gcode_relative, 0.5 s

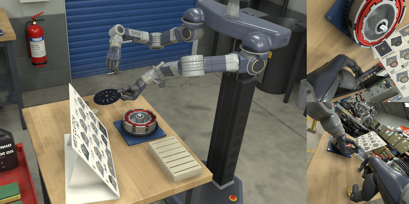R 485 -310 138, 14 21 -97, 55 80 25, 29, tips 16 17 107, 16 78 108, 6 43 74, -10 40 66, -21 39 60. L 564 -135 134, 97 -17 15, -15 3 99, 0, tips 15 -39 123, 23 -51 124, 9 -51 124, -10 -43 56, -22 -42 51. Base. Camera 1232 1084 950, -49 -69 -53, -83 55 5

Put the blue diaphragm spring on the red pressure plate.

T1 G91 G1 X0.0 Y0.0 Z0.0 A0.0 B0.0 C0.0 S28.7
T2 G91 G1 X-50.4 Y84.7 Z8.3 A-0.3 B-0.9 C0.2 S0.0
